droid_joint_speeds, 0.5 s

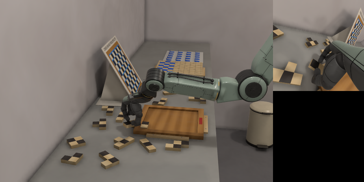R joints 6 21 77 -31 -74 55, 691 -159 54, 4 -3 -100, 51 -86 5, 12, tips 23 35 129, 24 77 131, 8 54 76, -13 51 68. Torso joints 785. Base. Camera 693 1118 660, -2 -94 -34, -100 2 0

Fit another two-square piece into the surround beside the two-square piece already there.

[-0.01, -0.04, 0.04, -0.25, -0.72, 0.94, 1.00, 0.000, 0.000, 0.000, 0.000, 0.000, 0.000, 0.000, 0.000, 0.000, 0.000, 0.000, 0.000, 0.000, 0.000, 0.000, 0.000]
